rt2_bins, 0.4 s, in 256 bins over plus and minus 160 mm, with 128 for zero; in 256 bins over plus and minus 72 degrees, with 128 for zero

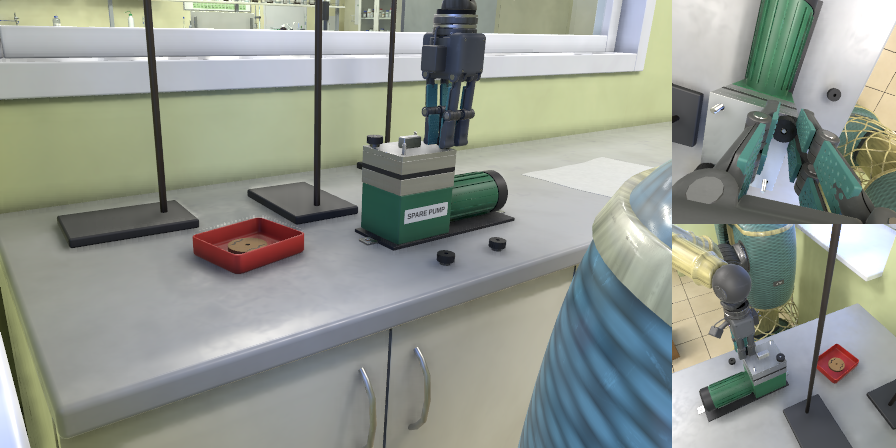R 663 -345 168, 0 0 -100, -100 0 0, 21. Camera 33 302 320, 77 -54 -32, -57 -82 2

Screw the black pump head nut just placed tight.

0 128 129 128 128 128 74 183
